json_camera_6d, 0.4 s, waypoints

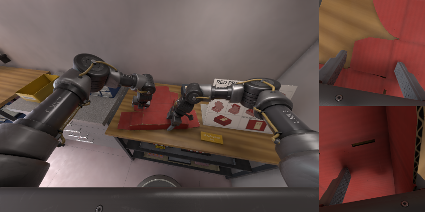R 62 115 701, -34 59 73, 2 78 -62, 75. L -145 2 771, -31 32 90, 95 18 26, 81. Base. Head 0 50. Camera 626, 0 -64 -76
{"right": {"position": [0.062, 0.115, 0.701], "rotation": [0.940, 0.198, 0.279, 0.020, 0.782, -0.623], "gripper": 0.075}, "left": {"position": [-0.145, 0.002, 0.771], "rotation": [0.082, -0.931, 0.356, 0.949, 0.182, 0.258], "gripper": 0.081}, "base": [0.000, 0.000, 0.000], "head": [-0.001, 0.872]}

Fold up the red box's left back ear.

{"right": {"position": [0.061, 0.120, 0.708], "rotation": [0.940, 0.204, 0.272, 0.021, 0.764, -0.645], "gripper": 0.076}, "left": {"position": [-0.154, 0.010, 0.783], "rotation": [-0.025, -0.938, 0.346, 1.000, -0.019, 0.021], "gripper": 0.078}, "base": [0.000, 0.000, -0.001], "head": [-0.001, 0.872]}
